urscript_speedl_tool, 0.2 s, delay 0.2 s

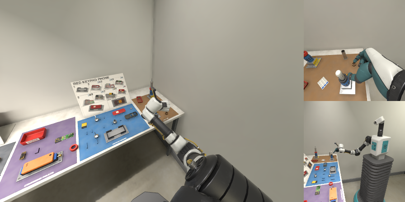R 84 503 620, -19 75 63, 96 2 27, 25, tips 15 19 124, 15 75 125, 6 44 74, -10 40 66, -21 39 59. Base. Head -43 35. Camera 638, 1 59 80, 100 -2 0

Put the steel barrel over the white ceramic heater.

speedl(in_tool([0.010, 0.172, 0.140, 0.09, 0.06, -0.13]), a=5)
rq_move(188)
set_thumb([0.000, 0.000, 0.000])
set_index([0.000, 0.000, 0.000])
set_middle([0.000, 0.000, 0.000])
set_ring([0.000, 0.000, 0.000])
set_little([0.000, 0.000, 0.000])
set_base([0.000, 0.000, 0.00])
set_head([0.00, 0.00])
